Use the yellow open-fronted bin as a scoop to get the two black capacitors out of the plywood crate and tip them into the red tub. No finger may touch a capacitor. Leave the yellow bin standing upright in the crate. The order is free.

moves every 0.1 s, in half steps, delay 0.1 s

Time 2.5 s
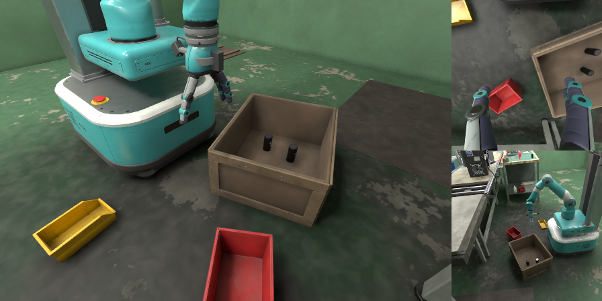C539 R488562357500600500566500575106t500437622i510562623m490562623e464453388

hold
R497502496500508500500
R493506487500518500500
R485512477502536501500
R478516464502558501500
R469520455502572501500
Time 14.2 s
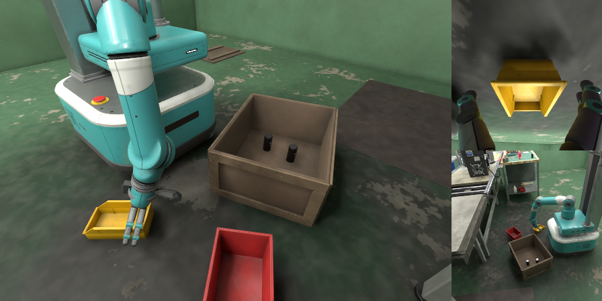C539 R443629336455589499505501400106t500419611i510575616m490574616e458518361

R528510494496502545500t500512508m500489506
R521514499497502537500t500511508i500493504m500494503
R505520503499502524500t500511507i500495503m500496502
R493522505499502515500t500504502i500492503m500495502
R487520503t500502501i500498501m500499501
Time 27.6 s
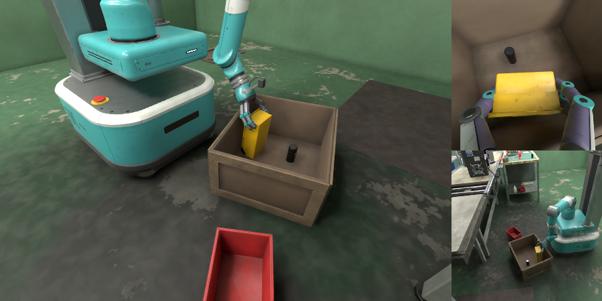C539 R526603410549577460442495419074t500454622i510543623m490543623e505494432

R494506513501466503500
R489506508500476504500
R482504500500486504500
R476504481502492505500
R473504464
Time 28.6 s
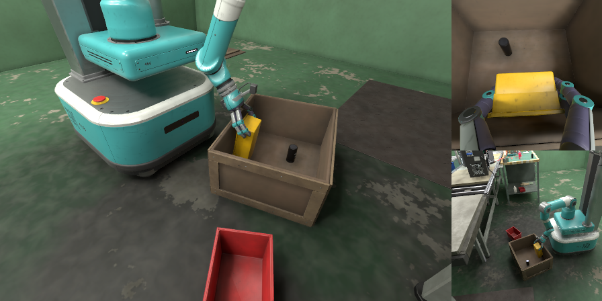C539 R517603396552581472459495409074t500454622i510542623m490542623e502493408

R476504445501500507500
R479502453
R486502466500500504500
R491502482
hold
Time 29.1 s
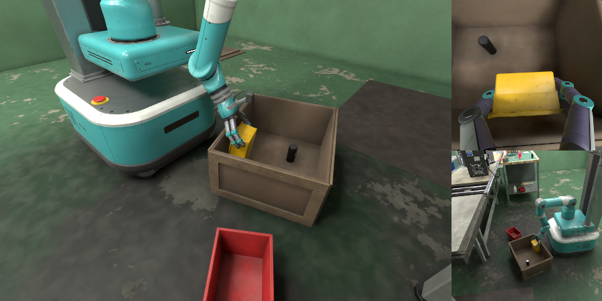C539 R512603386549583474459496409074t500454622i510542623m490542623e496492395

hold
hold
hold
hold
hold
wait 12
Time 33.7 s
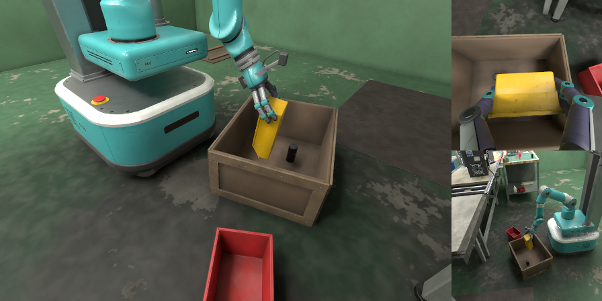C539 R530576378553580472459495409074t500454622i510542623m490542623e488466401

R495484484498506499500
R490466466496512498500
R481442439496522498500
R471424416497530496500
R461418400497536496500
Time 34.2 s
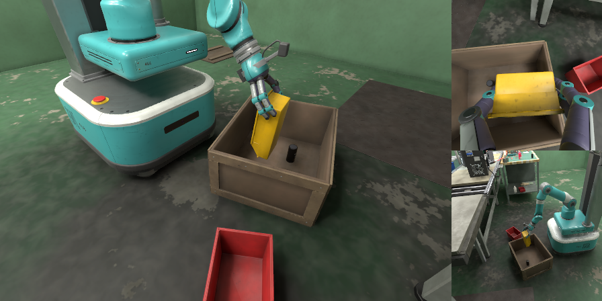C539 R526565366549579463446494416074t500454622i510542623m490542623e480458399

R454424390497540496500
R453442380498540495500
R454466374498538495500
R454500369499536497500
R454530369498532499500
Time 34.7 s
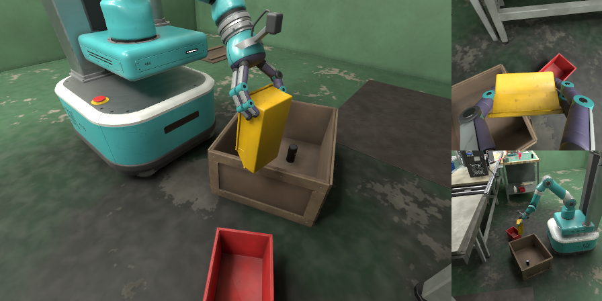C539 R515553334537577448421497439074t500454622i510542623m490542623e469454390

R452556377497528501500
R453574389496526503500
R457584407490522502500
R465586427481516497500
R482578455473510491500
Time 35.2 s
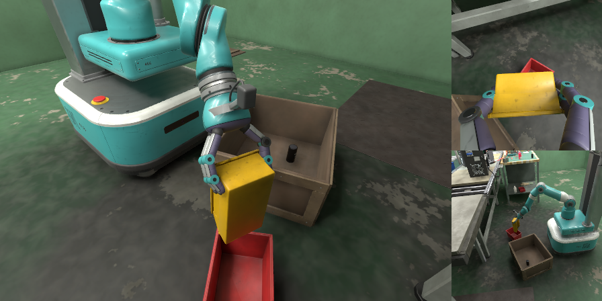C539 R503571306525573436410494458074t500454622i510542623m490542623e469475373

R499568479468504484500
R504554502465500480500
R500542518465498480500
R493532528468498484500
R490524533471498486500
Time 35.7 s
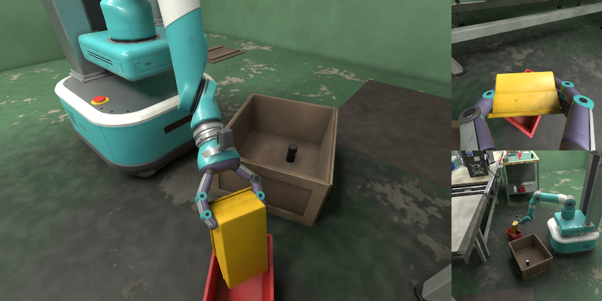C539 R502584306533547418408496460074t500454622i510542623m490542623e473494368

R492516530479496489500
R496510522486496493500
R497504510493498496500
hold
R500500500
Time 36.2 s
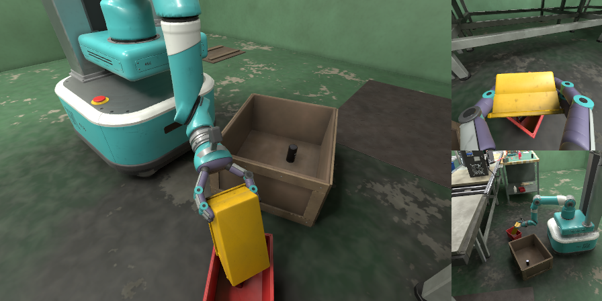C539 R501586311538535414409497459074t500454622i510542623m490542623e474501368

hold
hold
hold
R502496492504502502500
R504494484509502504500
R506488474516502508500t500534496i500473497m500474497
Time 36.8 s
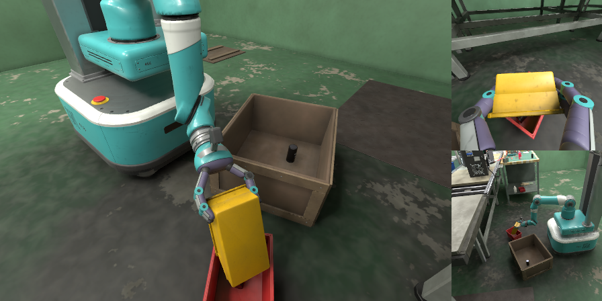C539 R501586309536539415409497460074t500454622i510542623m490542623e474499368

R509482469525502513500
R510472471530502517500
R507464481531502518500
R501452494533500519500
R499444511535498520500
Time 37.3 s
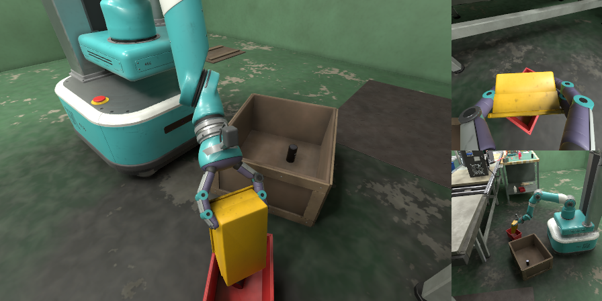C539 R503578304527563428409493460074t500454622i510542623m490542623e471484370

R517440538531494513500
R544444564525488508500
R566450587516482504500
R580458603508478502500
R583466615505478503500
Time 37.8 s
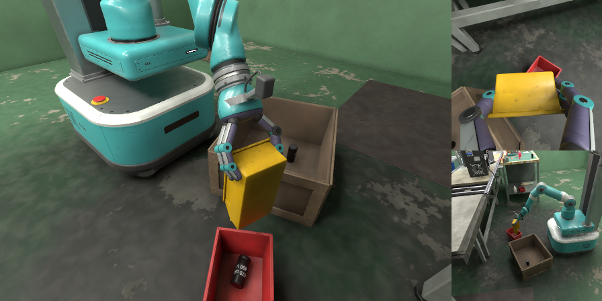C539 R515564322530577444415495447074t500454622i510542623m490542623e474466382

R582470622504476502500
R579474624502476501500
R576478625502476501500
R574482629501474503500
R573488631502474501500
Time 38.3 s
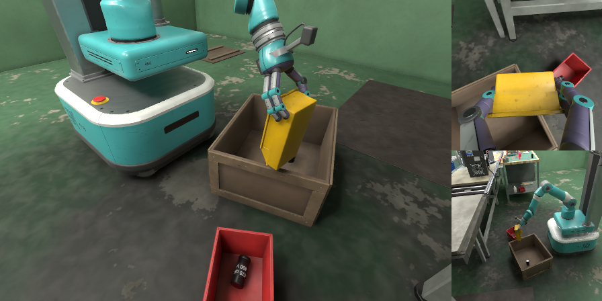C539 R536557355540579453429494430074t500454622i510542623m490542623e481458401

R572492632500474500500
R571498631500474500500
R568502632501474498500
R566506631501474498500
R559510628501476498500
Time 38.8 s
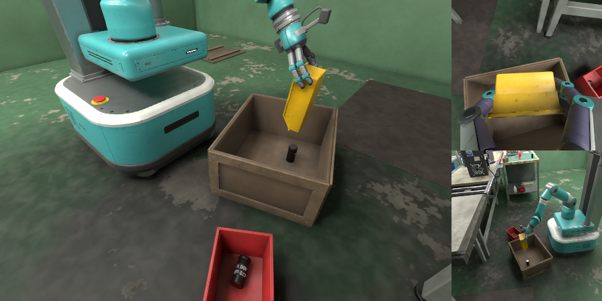C539 R554557391550578463447494415074t500454622i510542623m490542623e489458419

R551512622501478498500
R536508594501482498500
R522506563501488498500
R512502530
hold
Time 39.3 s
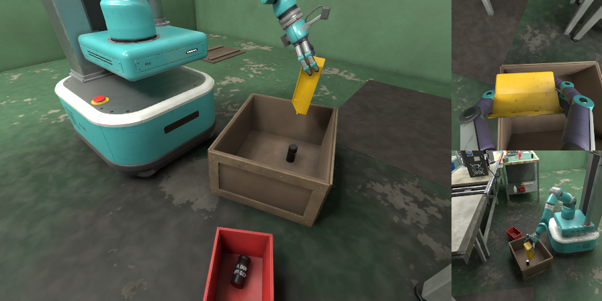C539 R562559413555578470459494409074t500454622i510542623m490542623e492462429

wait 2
R500500500
R500502500
R500512500
R500524500503500499500
R502544501506498496500
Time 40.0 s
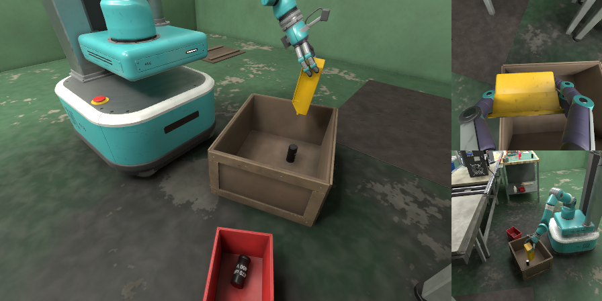C539 R562562413555578471459495409074t500454622i510542623m490542623e493463429

R503564504509500496500
R503582504512500495500
R502592505513500493500
R502592505510500494500
R500582504506500496500
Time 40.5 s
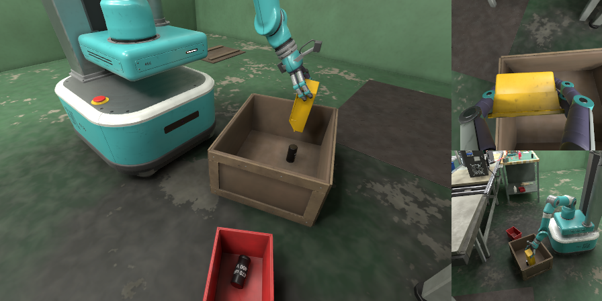C539 R563583414559578478459506409074t500454622i510542623m490542623e501479427

R498558504505498498500
R499534502
R500514500
R494504486
R465500422
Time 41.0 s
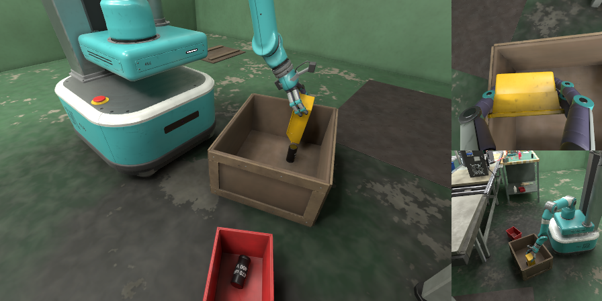C539 R562592413560578480460508409074t500454622i510542623m490542623e504487426

R440498365
R454498396
R482500460
hold
R501500498498502499500
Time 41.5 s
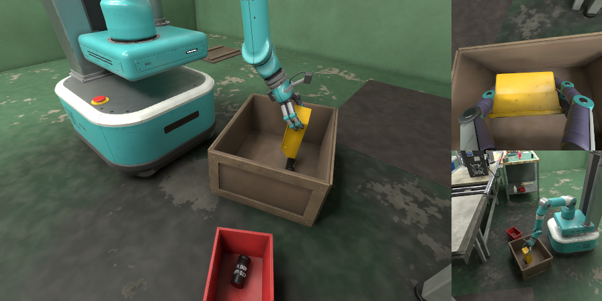C539 R554592394560578481460508409074t500454622i510542623m490542623e501485410

R509500487496502500500
R521502472492500503500
R532504453489500504500
R539510444487500503500
R533526452489500504500
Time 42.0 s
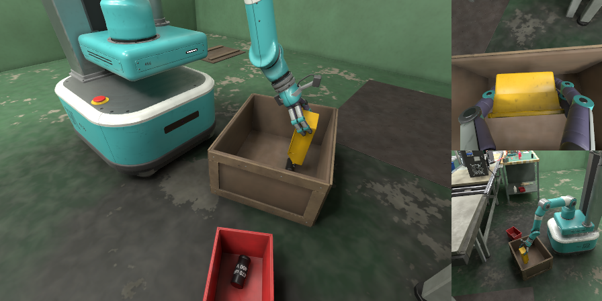C539 R561593385558577474459501409074t500454622i510542623m490542623e501490408

R521540468493500501500
R510544485
R502540496
R499526502
R499514502
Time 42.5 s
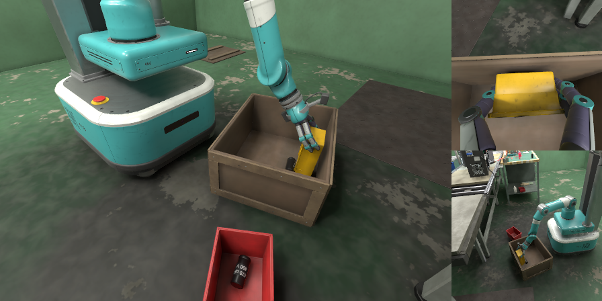C539 R563603381558577472459498409074t500454622i510542623m490542623e502501406

R500506500
hold
hold
R491502509500500500500
R483500516
R478500518501500498500
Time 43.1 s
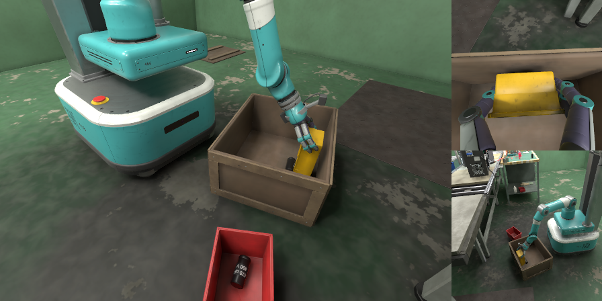C539 R562603382558576472459497409074t500454622i510542623m490542623e502500407

R473502518
R469502518
R464502518
R457502519501500503500
R451502522503500504500
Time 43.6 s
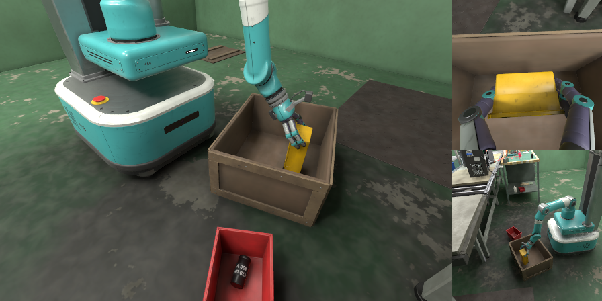C539 R553603387559576471459497409074t500454622i510542623m490542623e502497408

R448502523503500504500
R448502523503500504500
R448502523
R448502523503502504500
R448502523
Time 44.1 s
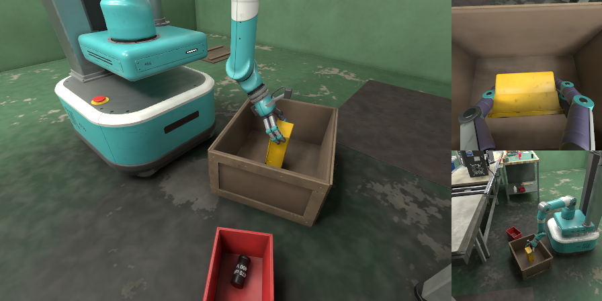C539 R540603393557577472459497409074t500454622i510542623m490542623e502493410

R448502523503500504500
R448502523503500504500
R448502523503500504500
R451502522503500504500
R454502520503500504500
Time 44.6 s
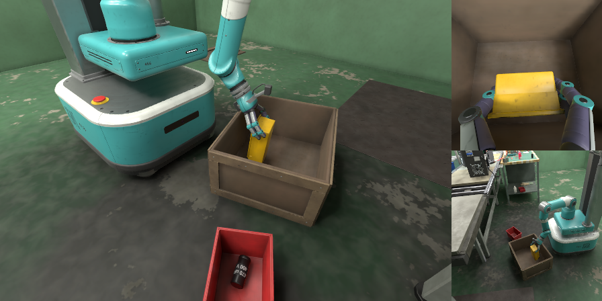C539 R526603399555579473459497409074t500454622i510542623m490542623e503493412

R463502515503500504500
R470502510504500506500
R473502496
R473502482503500504500
R475502465503500504500
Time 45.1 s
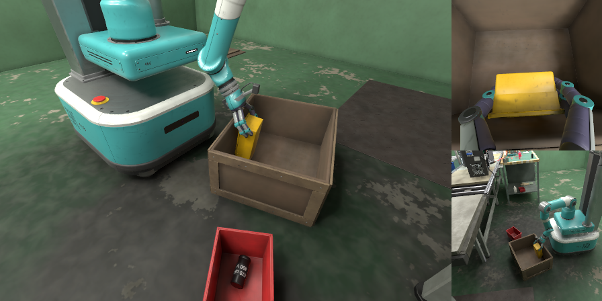C539 R518603399552582475460497409074t500454622i510542623m490542623e502493409

R472502453503502504500
R471502445502502505500
R474502445502500505500
R477502444504500506500
R479500445504500506500
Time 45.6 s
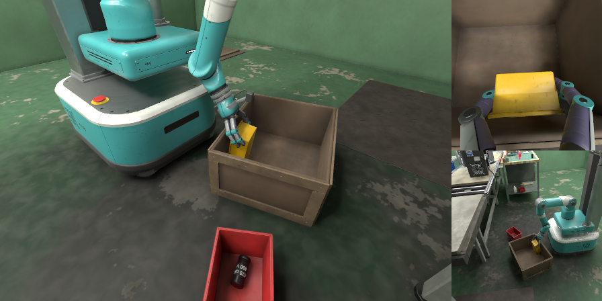C539 R512603385549584476459497409074t500454622i510542623m490542623e495491393

R481500453502500505500
R487502464
R493502483501500503500
R496500494
hold
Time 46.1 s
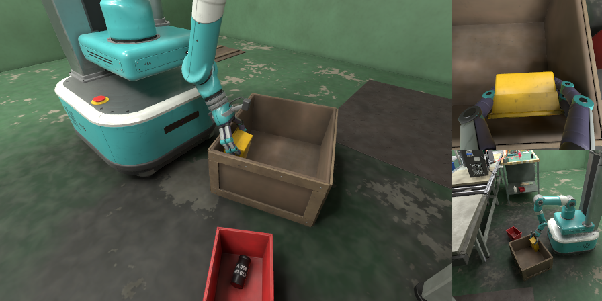C539 R509603378546586477459497409074t500454622i510542623m490542623e490489385

hold
R504502502501500507500
R508500502502500514500
R513500500504500518500
R517500497505500521500
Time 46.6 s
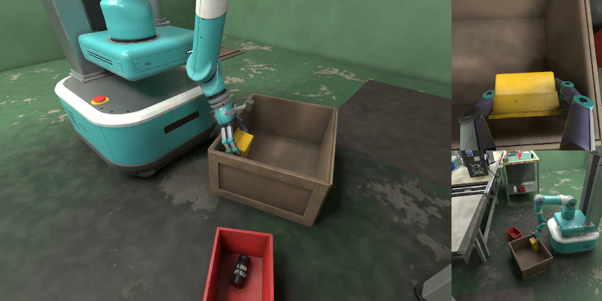C539 R510603378539589478460495409074t500454622i510542623m490542623e491487388

R516500495507500521500
R513498496510500521500
R511494496506500514500
R505488498503500508500
R503480499
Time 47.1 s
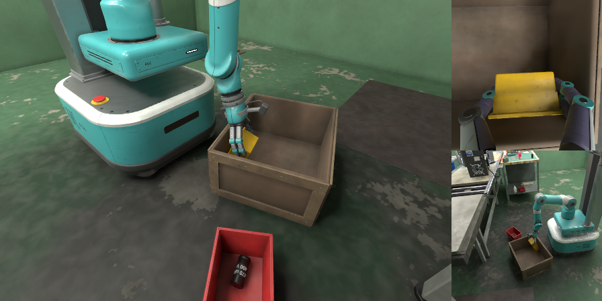C539 R513602377526595483460494408074t500454622i510542623m490542623e491483391

R505474498
R508466497498498499500
R514456494498498495500
R523444489496500487500
R535434484492500480500
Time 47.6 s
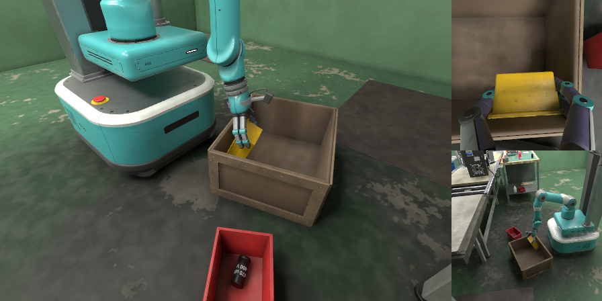C539 R516592376531593481460495408074t500454622i510542623m490542623e489474393

R543432481489500477500
R543434481488500474500
R535448484489500477500
R526464488493500483500
R513482496496500491500
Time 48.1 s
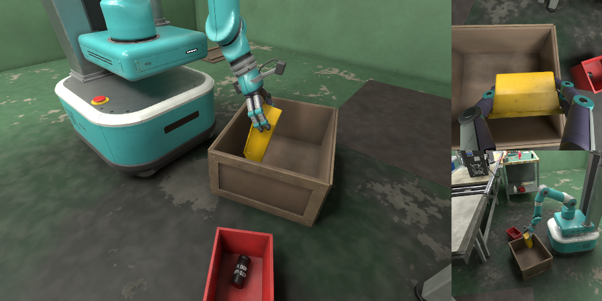C539 R526577371548583473459495409074t500454622i510542623m490542623e485466395

Rt500535496m500475496
hold
hold
R503480499501500498500
R505456498
R505422498
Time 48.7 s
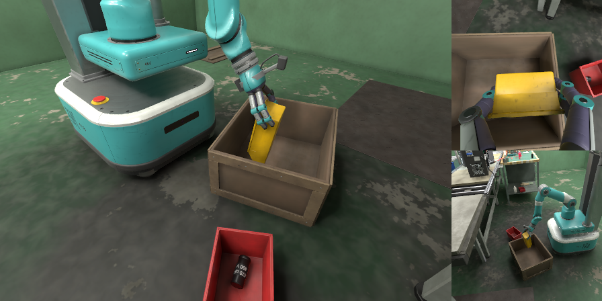C539 R527573371550582473459495409074t500454622i510542623m490542623e483462397

R504398496
R500400478500506500500
R498422454498514499500
R496458422495526497500
R494492396494534495500
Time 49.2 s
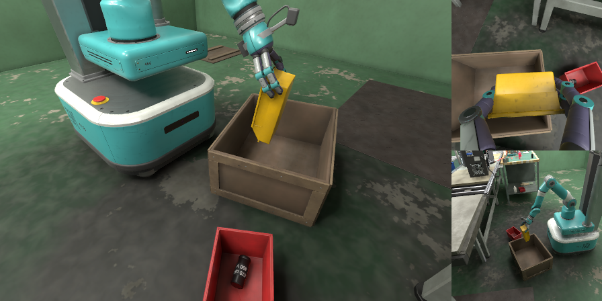C539 R528551364549581469453494412074t500454622i510542623m490542623e472449401

R487516379494538495500
R477524372493540496500
R465532373495542497500
R455536379496542498500
R444540385496542498500
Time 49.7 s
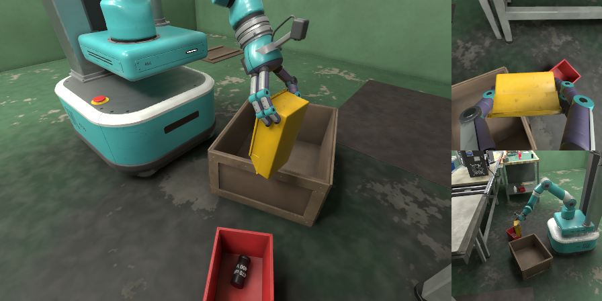C539 R522556332537578450425493434074t500454622i510542623m490542623e473460387

R437542390498542499500
R430548398498542499500
R428550411498540499500
R437550430496532500500
R449550450490524502500
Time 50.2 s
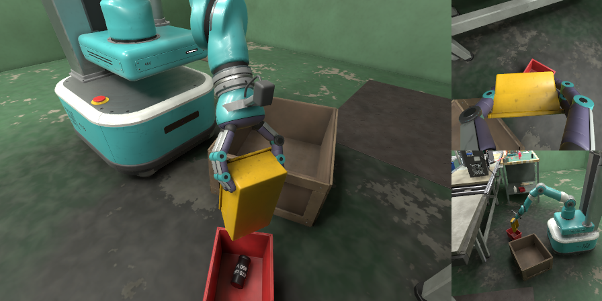C539 R506568305518577439407494465074t500454622i510542623m490542623e470475373

R470548467484514501500
R490540479479506498500
R505536489475500492500
R511536496474498489500
R508534506472498488500
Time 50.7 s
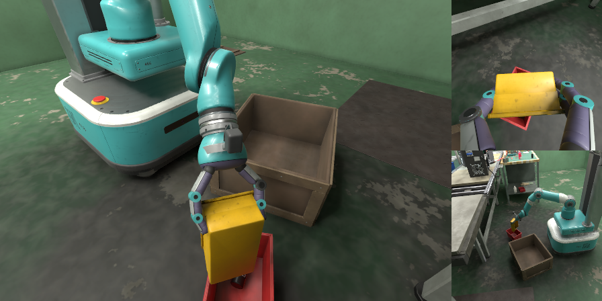C539 R501579298516565426404493473074t500454622i510542623m490542623e473488370

R501532516469498487500
R496528527469498487500
R495522533470498487500
R498514530476496490500
R500508522483496494500
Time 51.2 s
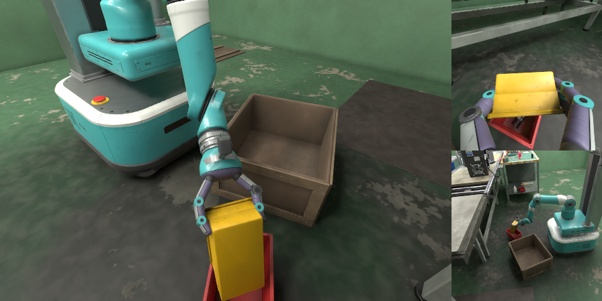C539 R501585304523542412404496473074t500454622i510542623m490542623e476500370

R499502511
hold
R500500500
hold
hold
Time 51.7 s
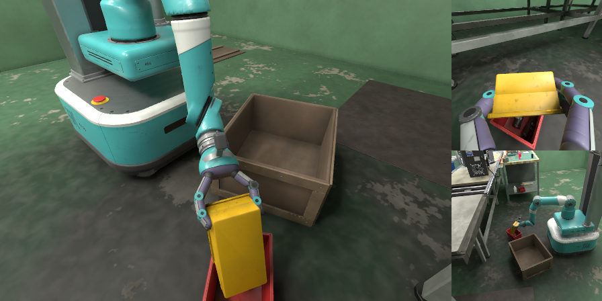C539 R501586306525537410404497472074t500454622i510542623m490542623e477502370

hold
R500496491504502502500
R500494482510504503500
R500488473519504507500
R503482468528504512500
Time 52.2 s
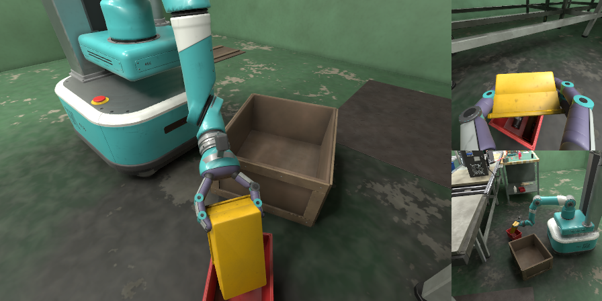C539 R501585303523541412404496473074t500454622i510542623m490542623e476498370

R504472470532502512500
R502468479532500512500
R496464489530502513500
R491464500527502513500
R493464510524502510500
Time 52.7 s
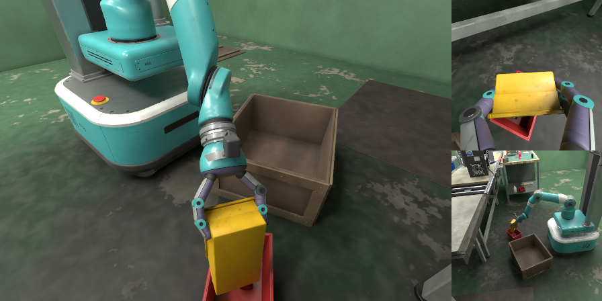C539 R501578298515566426404492474074t500454622i510542623m490542623e472485370

R503462517525500504500
R527456527523498489500
R554450536523500476500
R580444551527508460500
R593444560530514450500
